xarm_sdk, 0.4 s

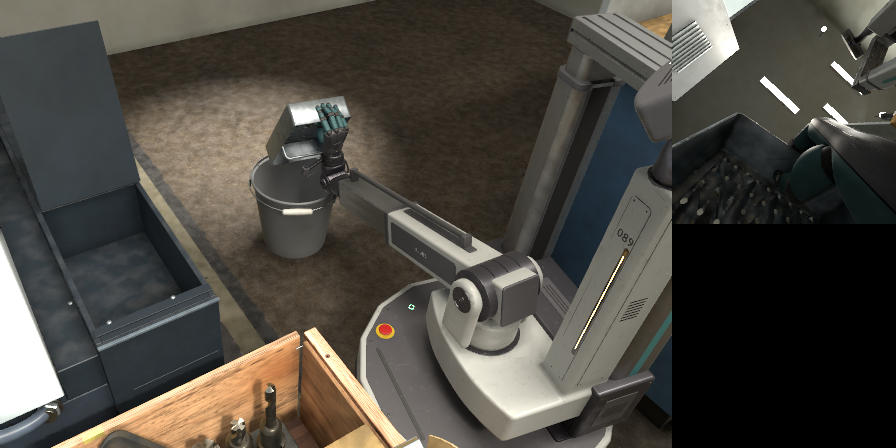R 186 -733 564, 17 -66 73, -9 73 68, 0, tips 14 40 121, 21 53 120, 5 52 122, -13 51 119, -27 60 108. Camera 708 667 1455, -30 -69 -66, -94 34 6
arm.set_servo_cartesian([186.0, -732.9, 563.7, 43.1, 4.0, 10.5])
arm.set_gripper_position(0)
arm.move_thumb(14.3, 39.6, 120.9)
arm.move_index(21.3, 52.7, 120.5)
arm.move_middle(4.6, 52.0, 121.7)
arm.move_ring(-12.6, 51.4, 118.7)
arm.move_little(-27.4, 60.0, 107.8)

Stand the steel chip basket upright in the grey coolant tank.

arm.set_servo_cartesian([185.8, -736.5, 568.3, 42.4, 4.2, 10.4])
arm.move_thumb(18.3, 71.6, 102.9)
arm.move_index(19.0, 33.2, 110.9)
arm.move_middle(4.5, 47.1, 119.7)
arm.move_ring(-11.5, 47.2, 116.3)
arm.move_little(-27.4, 59.6, 107.2)
